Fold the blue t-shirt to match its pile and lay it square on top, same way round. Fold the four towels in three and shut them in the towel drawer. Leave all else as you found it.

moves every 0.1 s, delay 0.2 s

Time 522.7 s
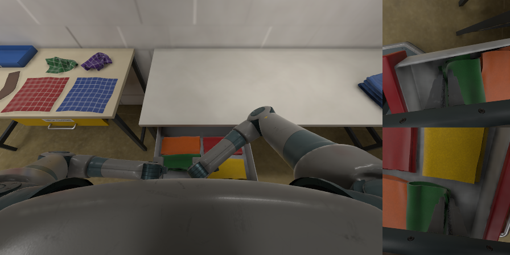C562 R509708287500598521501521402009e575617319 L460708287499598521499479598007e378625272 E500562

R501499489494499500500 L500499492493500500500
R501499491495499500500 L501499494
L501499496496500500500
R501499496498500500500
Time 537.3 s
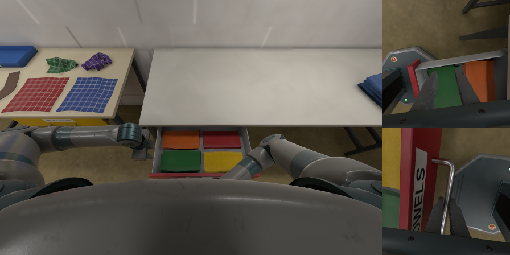C562 R521711267499597525502525403014e590634296 L448674301500600507498493600039e364602285 E500562

R502500537
R502500538
R502500537
R503500538
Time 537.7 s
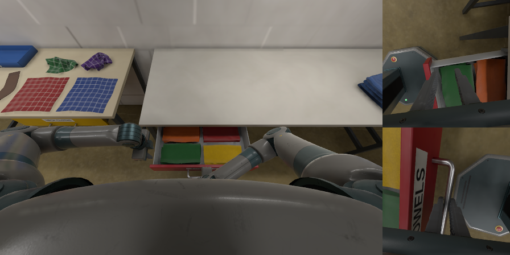C562 R521711279499597525502525403014e593629302 L448674301500600507498493600039e364602285 E500562

R503500538
R503500538
R503500538
R503500538
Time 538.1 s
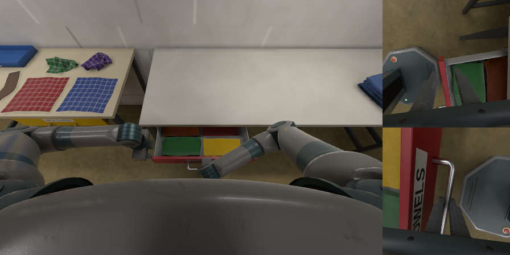C562 R521711290499597525502525403014e595624307 L448674301500600507498493600039e365602285 E500562

R503500538
R503500538
R504500537
R504500538
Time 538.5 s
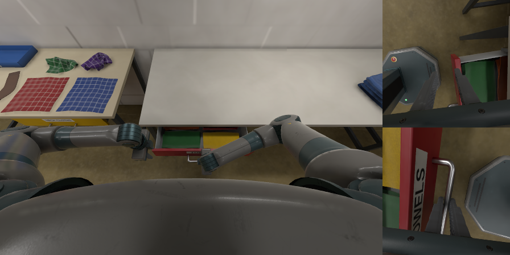C562 R520711302499597525502525403014e597619311 L448674301500600507498493600039e365602285 E500562

R504500537
R504500537
R504500536
R504500534501501499500
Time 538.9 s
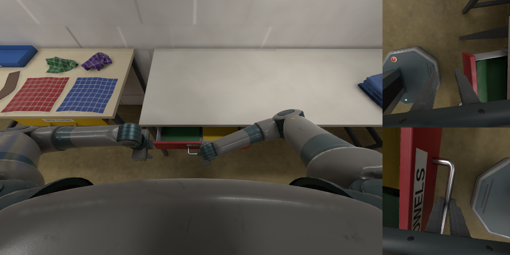C562 R520711314499597525502525403014e598614315 L448674301500600507498493600039e365602285 E500562

R504500532
R504500529
R504500526501500500500
R504500524
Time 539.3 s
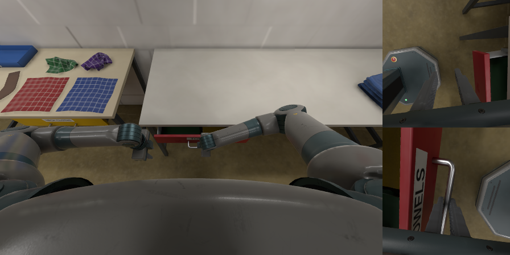C562 R520711325499597525502525403014e598611317 L448674301500600507498493600039e365602285 E500562

R503500521
R503500518
R503500516
R503500513
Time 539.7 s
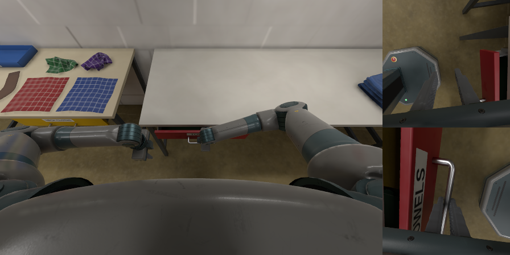C562 R520711332498597525503525403014e597609319 L448674301500600507498493600039e365602285 E500562

R503500511
R503500509501499499500
hold
R503500504
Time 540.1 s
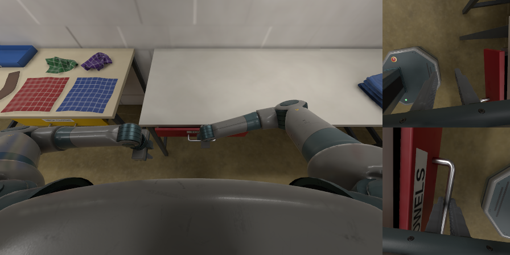C562 R520711336498597525503525403014e597607320 L448674301500600507498493600039e365602285 E500562

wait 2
R503500502
R503500504
R503500506
R503500507
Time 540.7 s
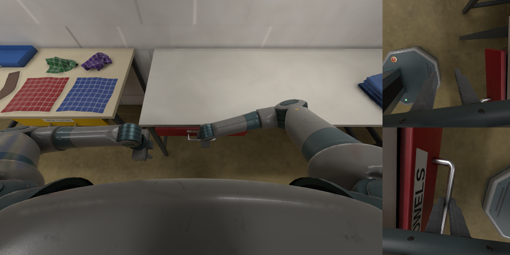C562 R520711337498597525503525403014e596607321 L448674301500600507498493600039e364602285 E500562

R503500507
R503500506501499500500
R503500506
R503500506
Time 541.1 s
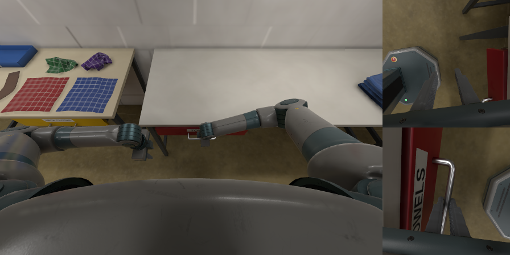C562 R520711339498597525503525403014e596607321 L448674301500600507498493600039e365602285 E500562

R503500507
R503500507
R503500507
R503500506
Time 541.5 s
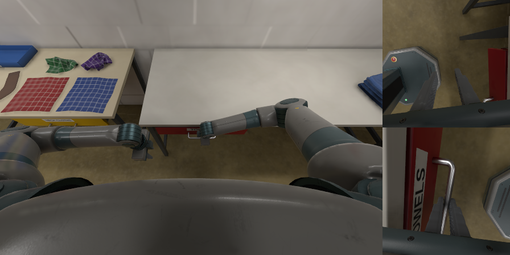C562 R520711340498597525503525403014e596606321 L448674301500600507498493600039e365602285 E500562

R503500505
R503500504
R503500504
R503500506
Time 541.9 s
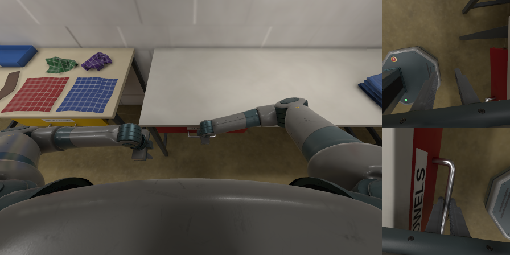C562 R520711342498597525503525403014e596606321 L448674301500600507498493600039e365602285 E500562

R503500508
R503500509
R501500500500500500500
hold
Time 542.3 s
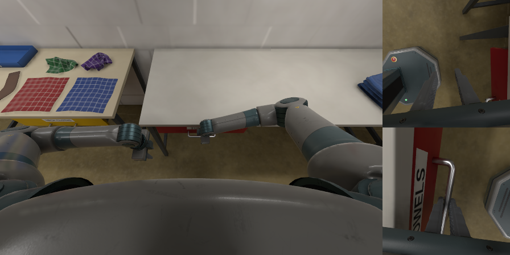C562 R519711343498597524503525403014e596606322 L448674301500600507498493600039e365602285 E500562

hold
hold
hold
R501499499500500500500
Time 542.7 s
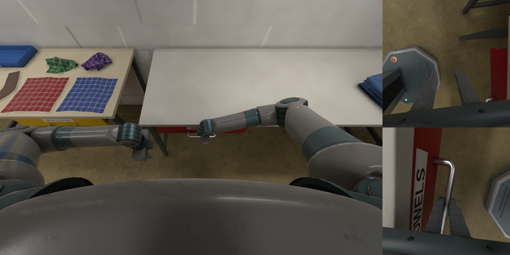C562 R519711342498597524503524403014e596606322 L448674301500600507498493600039e364602285 E500562

hold
hold
hold
hold
hold
